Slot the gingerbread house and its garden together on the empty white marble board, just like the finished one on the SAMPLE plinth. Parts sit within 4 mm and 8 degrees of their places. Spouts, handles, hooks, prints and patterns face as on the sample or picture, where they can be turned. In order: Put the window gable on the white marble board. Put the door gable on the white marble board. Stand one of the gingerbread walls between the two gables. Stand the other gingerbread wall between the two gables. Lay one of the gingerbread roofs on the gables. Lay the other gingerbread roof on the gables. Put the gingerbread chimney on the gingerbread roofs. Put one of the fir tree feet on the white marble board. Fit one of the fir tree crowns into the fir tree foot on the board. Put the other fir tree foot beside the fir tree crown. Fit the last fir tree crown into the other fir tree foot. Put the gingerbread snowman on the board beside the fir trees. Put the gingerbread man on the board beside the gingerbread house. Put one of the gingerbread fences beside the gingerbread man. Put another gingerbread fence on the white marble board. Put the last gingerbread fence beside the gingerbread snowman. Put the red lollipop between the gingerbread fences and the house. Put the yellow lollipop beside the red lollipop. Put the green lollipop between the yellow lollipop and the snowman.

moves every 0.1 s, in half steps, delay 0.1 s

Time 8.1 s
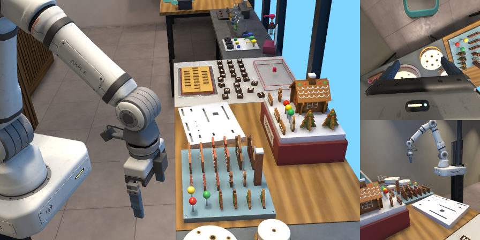C533 R473658412500600500534500594110e405547445

hold
B501500502
B502500508
B504500518
B506500530
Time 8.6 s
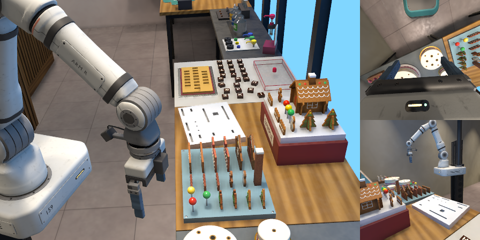C533 R474658412500600500533500594110e405547445

R500500502 B508501542
B509501553
R500500502 B511502564
B513503574
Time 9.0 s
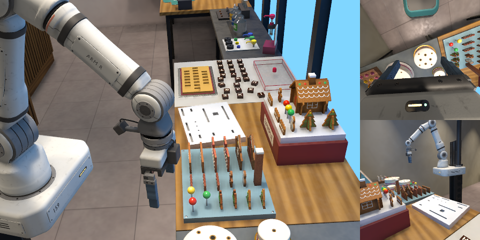C533 R481658421500600500525500597110e409547447

R500500502 B516504582
B517504589
R502500502 B518505595
B519507600
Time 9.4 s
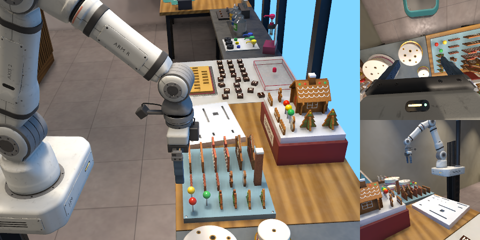C533 R493658441500600500507500600110e417547454

B521509600
B520509600
B519510600
R495498497 B521514594
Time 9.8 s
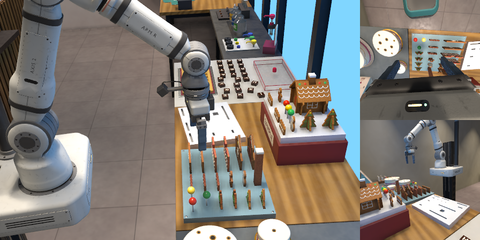C533 R503658473500600500480500598110e426547465

B521516591
B517513591
B517517586
B519523571
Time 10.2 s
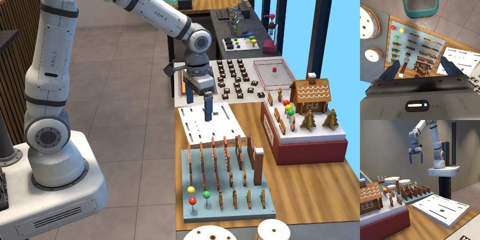C533 R504657509500600500453500588110e433547482

B518521572
B519522571
B521526563
B519525560
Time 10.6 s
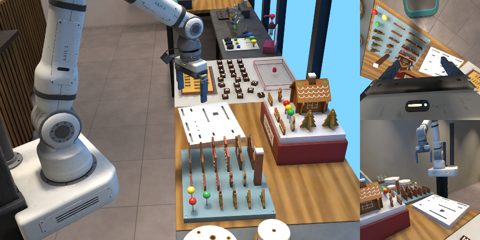C533 R499657532500600501438500578110e435547490

B515523555
B515527542
R501502504 B513528533
B509527527
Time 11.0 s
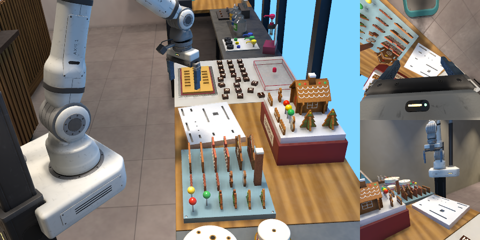C533 R493658552500600500426500568110e436547500

B507528517
R502498498 B504530506
hold
hold
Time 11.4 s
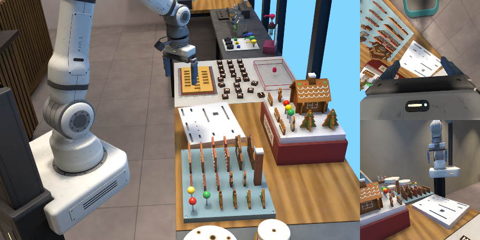C533 R491658558500600500423500564110e436547504

hold
hold
hold
hold
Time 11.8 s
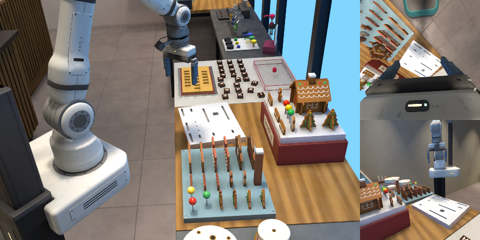C533 R491658558500600500423500564110e436547505

R500502500 B500500500
R500512500e500514500
R500530500e500530500
R500544498e500542500
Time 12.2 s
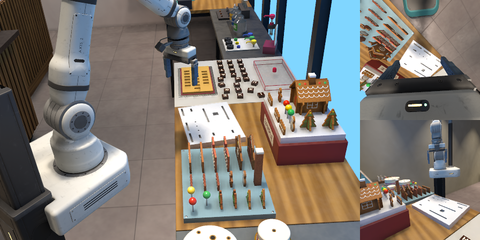C533 R491660558500600500423500564110e437548505

R500548500e502544502
R500544500e500544500
R500532500e497538496
Re495522497
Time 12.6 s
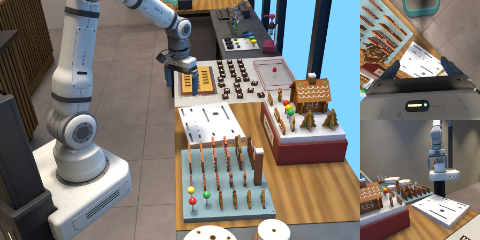C533 R491669558500600500423500564110e437557505

hold
hold
R500502500
hold
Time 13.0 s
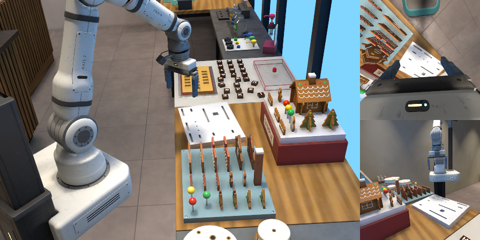C533 R491670558500600500423500564110e436560504

R504502497500500500460
R519504486500496500460
R540508469500490500460
R560514455500480500460
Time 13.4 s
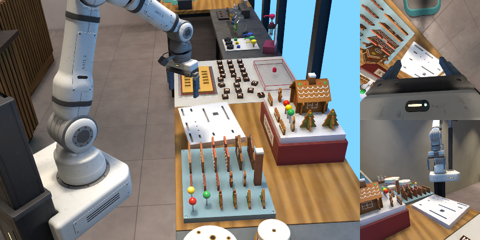C533 R495671555500600500421500561094e438560504

R572518446500470500460
R577522441500464500460
R579522440500464500460
R577524441500464498460
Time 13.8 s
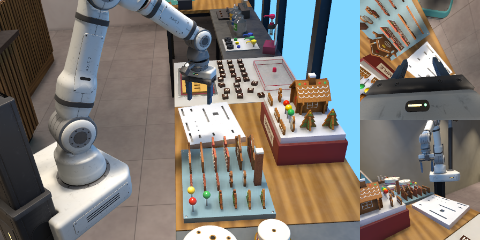C533 R509675545499600500410499544062e445562504

R577524441500464498466
R576528441500462498500
R576530443500464498500
R570532446498466498500
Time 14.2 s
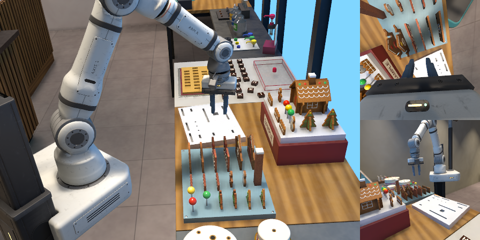C533 R525680533500600500402500519026e456566502

R562532452498470500500
R549532463500478500500
R537530472500486498500
R523526483500494498500
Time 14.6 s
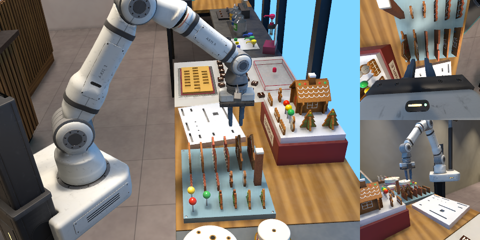C533 R537687524499600500400499500024e467572500

R511520492
R504512497
hold
hold
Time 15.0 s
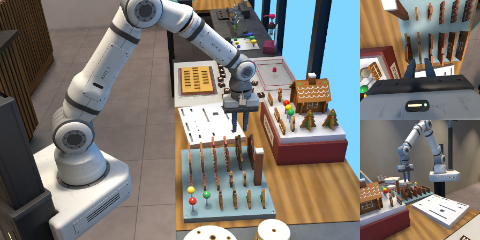C533 R539690522500600500400500498024e470574500

hold
R500520502
R498542502
R498552502
R500544500
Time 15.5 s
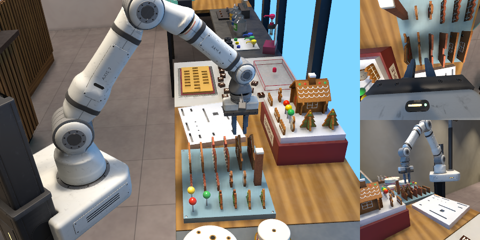C533 R539696522500600500400500498024e474577501

R500532500
R500522500
R500512500
hold
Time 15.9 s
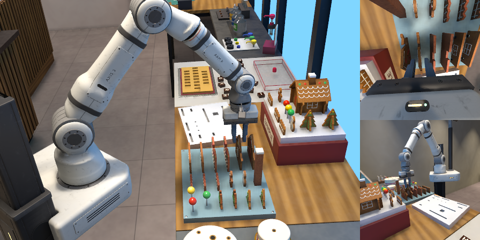C533 R539702522500600500400500498024e476579502

hold
hold
R500498500500500500477
hold
R500500500
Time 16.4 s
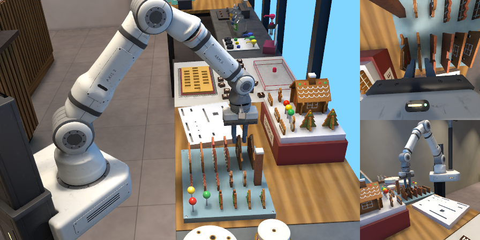C533 R539702522500600500400500498020e476579502

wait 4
R500502500
hold
hold
R500474500
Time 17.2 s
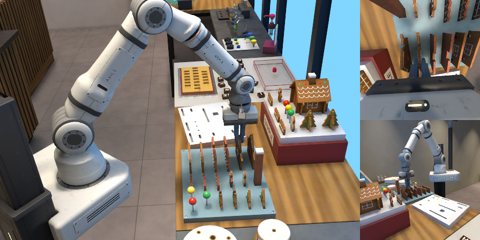C533 R539702522500600500400500498006e476579502

R500450500
R500456500
hold
R500500500
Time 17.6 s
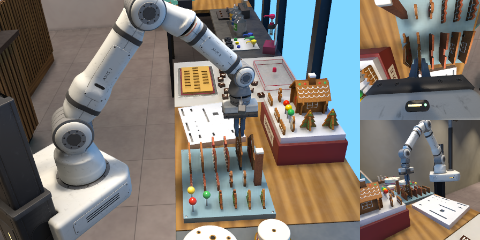C533 R539695522500600500400500498006e473576501

hold
hold
hold
R500482520
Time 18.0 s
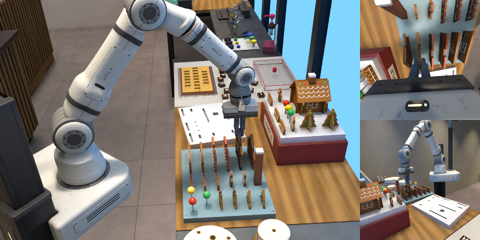C533 R539695522500600500400500498006e473576501

R497466544500498500500
R495464575500496500500
R496472597500494500500
R497480611500494500500
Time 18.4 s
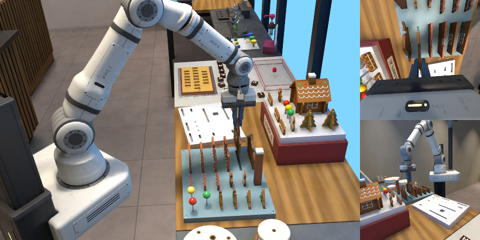C533 R539689536500600499400500496006e470576507

R494486616500494500500
R493492614502494500500
R495496613502494500500
R495498613502494500500
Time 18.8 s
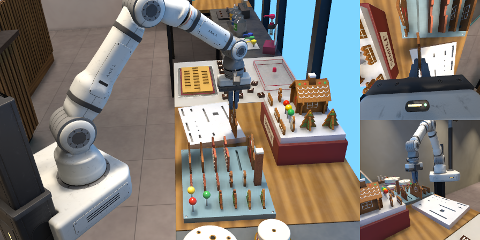C533 R538687557500600500400500492006e470579515

R494500616500494500500
R493504614500494500500
R493508612500494500500
R494512606502494500500
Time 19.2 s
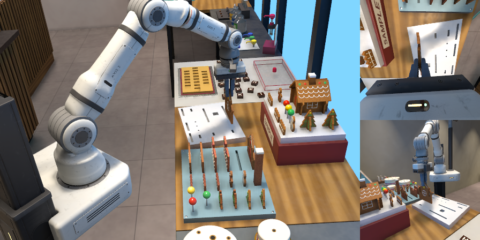C533 R536688581500600499401500488006e472587527

R496514597502494500500
R496520578
R496522558
R497522535
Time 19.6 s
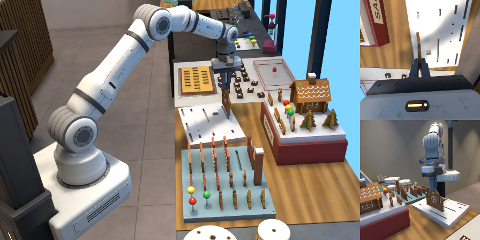C533 R535691600500600499401500484006e473598539

R499518516
R501512506500498500500
R500504500
hold
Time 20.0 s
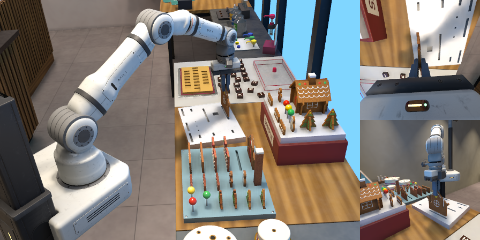C533 R535695603500600499401500484006e474603542

hold
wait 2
R500502500
R500506502
R500510502
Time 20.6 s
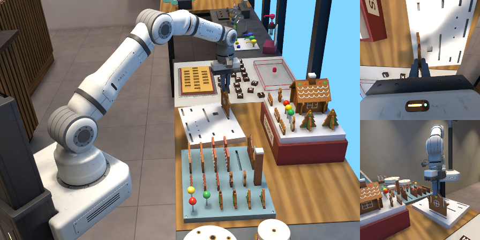C533 R535695603500600499401500484006e474603542

R500514500
R500518498
R500520498
R500520500
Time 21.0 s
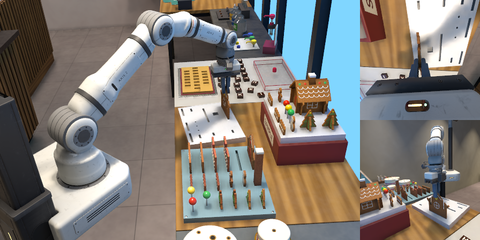C533 R535698603500600499401500484006e475604543

R500518500
R500510500
hold
hold
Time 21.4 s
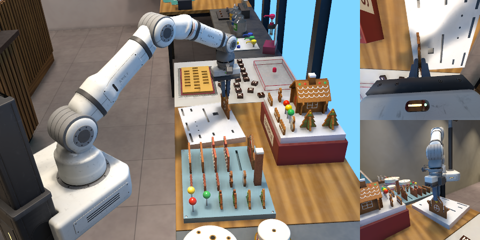C533 R536701603500600499401500484006e475606544

R500500500500500500515
hold
hold
hold
hold
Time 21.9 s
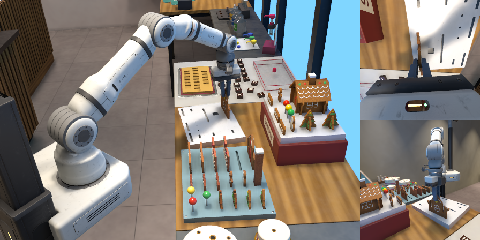C533 R536701603500600500401500484015e475606544

hold
hold
hold
hold
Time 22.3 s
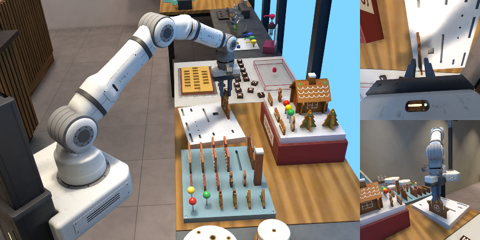C533 R536701603500600500401500484021e475606544

hold
R500464500
R500426498
R499402496
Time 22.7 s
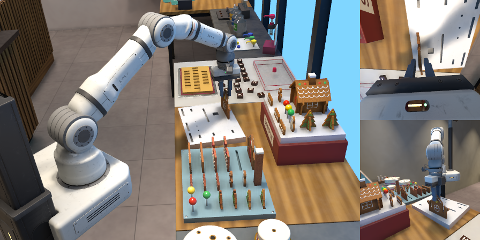C533 R536699603500600499401500484021e475605543

R501406485
R509426457500502500500
R515446423500504500500
R518464400500506500500
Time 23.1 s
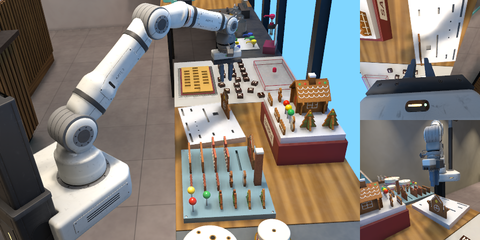C533 R537680597500600500401500485021e472593535

R521474393500506500500
R520484390500506500500
R521488387500506500500
R519492388498506500500
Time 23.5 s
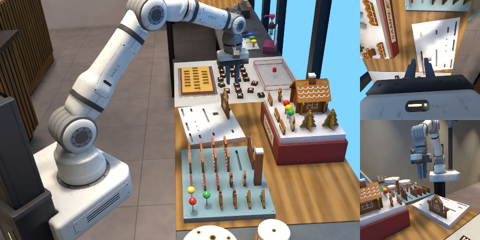C533 R540675578501600500401501488021e471585525

R519496388498506500500
R521502387
R521506387500506500500
R520514390500506500500
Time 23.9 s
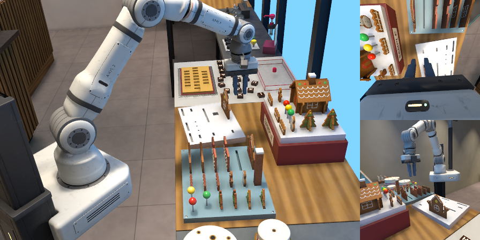C533 R544674554500600500400500492021e470578513

R518524392500506500500
R519538396498506500500
R517554406498506500500
R513574434
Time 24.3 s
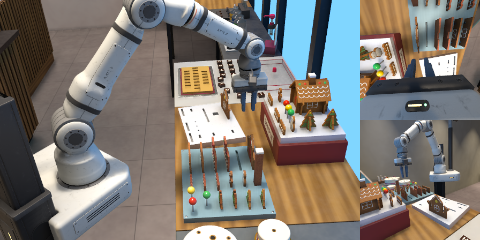C533 R549679532500600500400500497021e472577504

R507582464
R501578487
R499564496
R500546500
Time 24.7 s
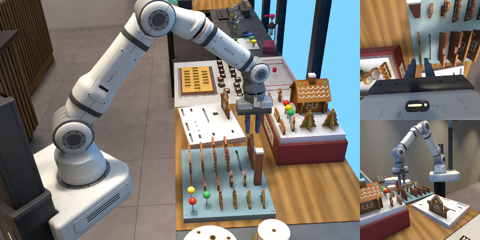C533 R550695523500600500400500498021e479582501

R500530500
R500514500
hold
hold
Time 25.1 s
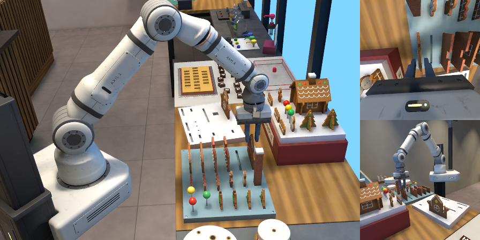C533 R550702522500600500400500498021e482585502

hold
R500500500500500500479
R500502500
hold
R500502500
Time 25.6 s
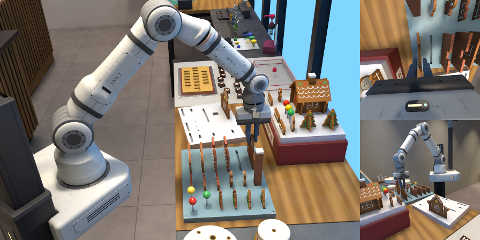C533 R550703522500600500400500498009e482585502

hold
hold
R500474500
R500450500
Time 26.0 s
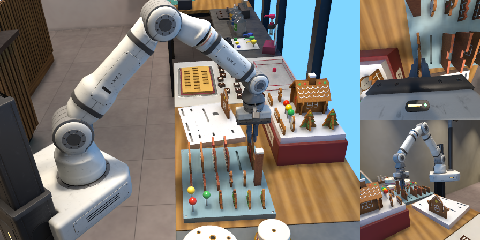C533 R550701522500600500400500498006e481584502

R500456500
R500482500
hold
hold
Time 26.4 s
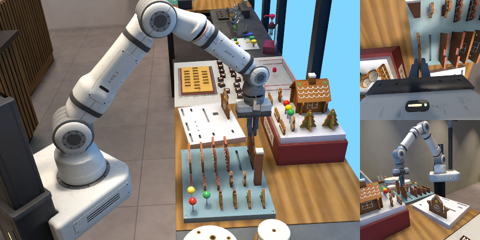C533 R550696522500600500400500498006e479582501

R491482516
R483468536
R470466563500498500500
R462474582500496500500
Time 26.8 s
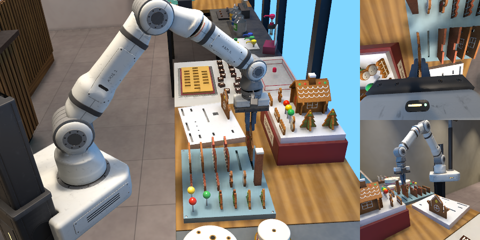C533 R548692527500600500400500498006e477580503

R458482593500494500500
R455488597500494502500
R453492598500494502500
R455496597502494500500
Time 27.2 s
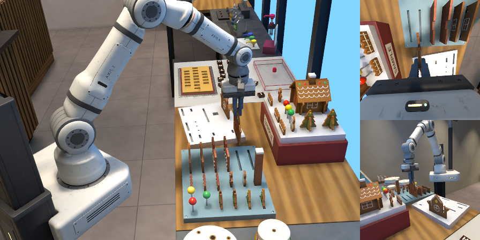C533 R538688549500600499400500493006e470578513

R455498597502494500500
R455500597500494500500
R455502597500494500500
R455504597
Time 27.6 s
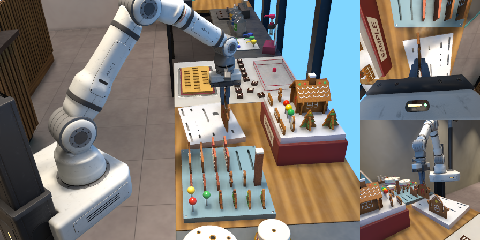C533 R530688567500600499401500489006e467579520

R455508595502496502500
R456510593500494502500
R459514588500494500500
R463516577500496500500
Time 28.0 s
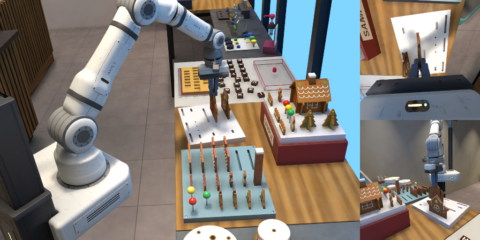C533 R521690587500600499401500486006e464583530

R470520561
R479522545502498500500
R487522527
R492516512
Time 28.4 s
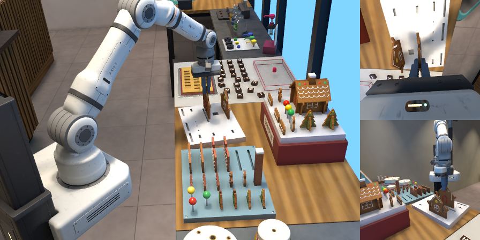C533 R515694599500600500401500484006e463588538

R498510502
hold
hold
hold
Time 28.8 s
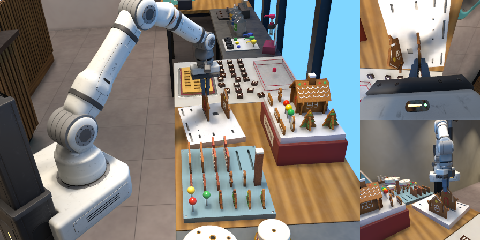C533 R515696600500600500401500484006e463590540

hold
R500502498
R500504498
R500508498
R500512500
R498514500
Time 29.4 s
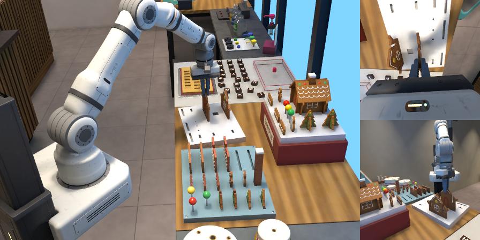C533 R515697600500600500401500484006e463590540

R498516500
R500514498
R500512498
R500506500
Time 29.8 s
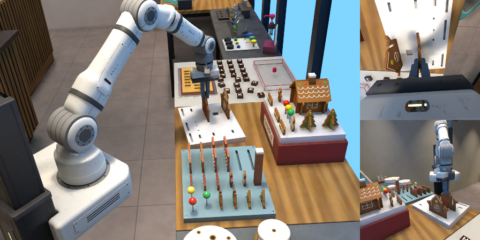C533 R514701600500600500401500484006e464591541

R500502500
hold
hold
R500500500500500500515
hold
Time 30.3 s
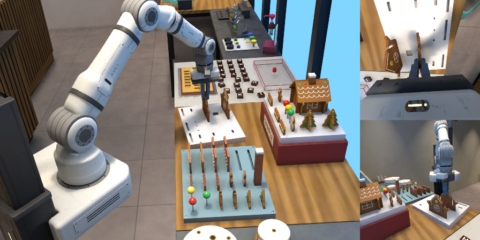C533 R514701600500600500401500484006e464592541

hold
hold
hold
hold
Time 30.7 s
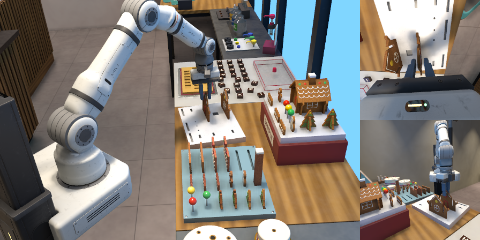C533 R514702600500600500401500484021e464592541

hold
hold
hold
hold
